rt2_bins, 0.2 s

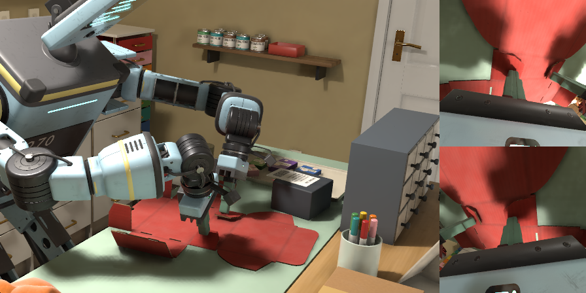R 613 -48 26, -7 38 -92, 18 -90 -39, 0. L 589 81 24, 7 -39 -92, 19 -90 40, 0. Base. Camera 1267 -1124 622, -48 82 -31, 85 52 6

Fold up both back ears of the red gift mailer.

0 119 125 159 107 124 128 185 120 133 160 145 132 128 209 128 128 128
